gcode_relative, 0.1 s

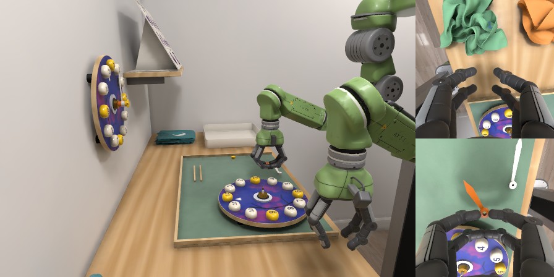R 430 -142 62, -1 -1 -100, -100 -2 1, 10, tips 18 -13 130, 18 13 130, -18 6 128, -18 -7 128. L 431 339 123, 0 0 -100, 98 -18 0, 29, tips 19 23 147, 18 -23 146, -18 -23 146, -18 22 146. Base. Camera 697 784 463, -5 -96 -29, -100 6 -2

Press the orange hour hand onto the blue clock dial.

T1 G91 G1 X6.3 Y15.3 Z2.7 A0.0 B-0.2 C-2.5 S0.0
T2 G91 G1 X0.0 Y0.0 Z0.0 A0.0 B0.0 C0.0 S29.2
